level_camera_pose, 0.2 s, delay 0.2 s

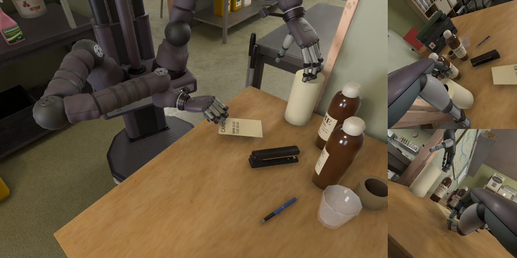R 82 609 671, 68 68 -28, 61 -74 -29, 0, tips 13 40 136, 17 48 123, 7 35 80, -9 32 70, -22 32 63. L 303 437 733, 0 100 0, -43 0 90, 114, tips 15 24 137, 21 -109 141, 4 -109 141, -13 -110 136, -28 -111 118. Camera 648, -3 69 72, 100 5 0
R520652418568568472561426471000t500500500i500500500m500500500r500500500l500500500 L576609433500600500457500590114t500500500i500500500m500500500r500500500l500500500

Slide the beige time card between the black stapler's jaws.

R544654426552569450548428450000t501507497i500498499m500499500
